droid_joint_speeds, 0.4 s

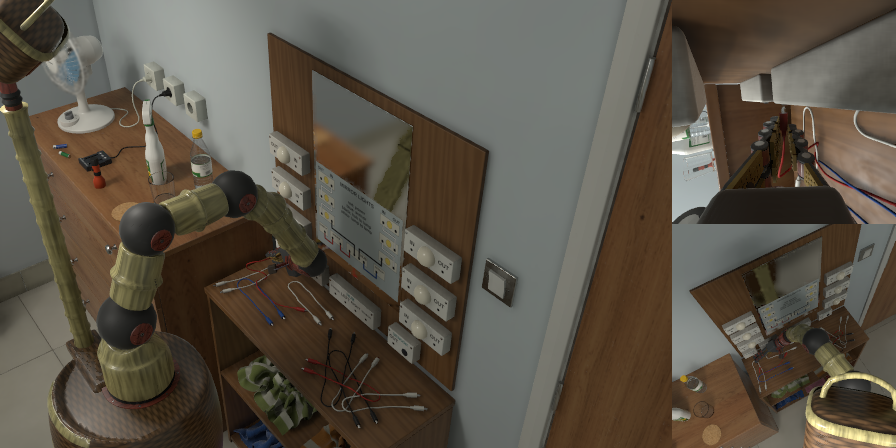R joints -6 24 61 67 83 57 -58, 610 294 82, 9 84 -53, -1 -53 -85, 11. Torso joints 236. Base. Camera -300 -1181 1513, 49 63 -60, 79 -62 0

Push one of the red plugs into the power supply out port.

[0.00, 0.00, 0.00, 0.00, 0.00, 0.00, 0.00, 1.00, 0.000, 0.000, 0.000, 0.000]
